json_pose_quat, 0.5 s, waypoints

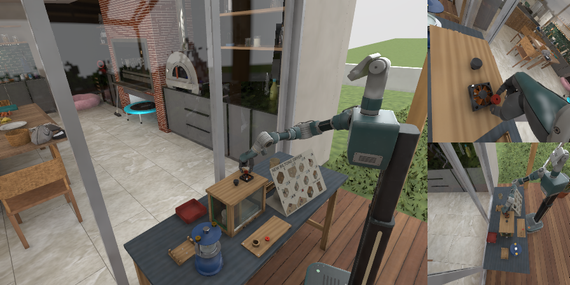R 604 40 1026, 2 -1 -100, 91 42 1, 15, tips 17 26 125, 15 68 126, 6 45 69, -10 42 62, -22 40 56. Base. Camera 178 1203 1803, 43 -79 -43, -89 -46 -5
{"arm": {"position": [0.604, 0.040, 1.026], "rotation": [0.010, 0.539, 0.842, 0.001], "gripper": 0.015, "thumb": [0.017, 0.026, 0.125], "index": [0.015, 0.068, 0.126], "middle": [0.006, 0.045, 0.069], "ring": [-0.010, 0.042, 0.062], "little": [-0.022, 0.040, 0.056]}, "base": [0.000, 0.000, 0.000]}

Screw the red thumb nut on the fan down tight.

{"arm": {"rotation": [0.005, 0.539, 0.842, 0.003], "gripper": 0.000, "thumb": [0.005, 0.038, 0.124], "index": [0.028, 0.055, 0.124], "middle": [0.006, 0.045, 0.068], "ring": [-0.010, 0.042, 0.061], "little": [-0.022, 0.040, 0.057]}}
